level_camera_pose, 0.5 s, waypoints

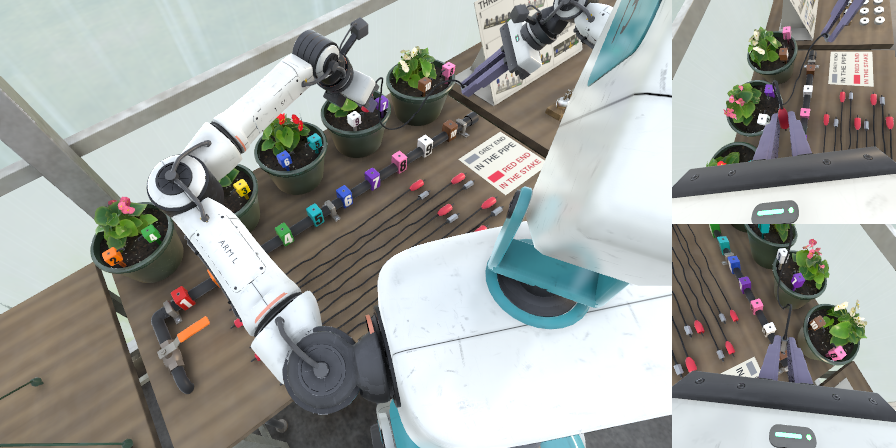R 258 604 785, -60 78 17, 3 -19 98, 13. L 6 551 695, 31 81 51, 78 9 -62, 17. Base. Camera 813, -10 83 55, 99 12 0
R565651446440578517503481598013 L502638424531581551578509438017 B500500500

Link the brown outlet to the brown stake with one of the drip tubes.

R564668455418550528528492596000 L532637457543552574585505448000
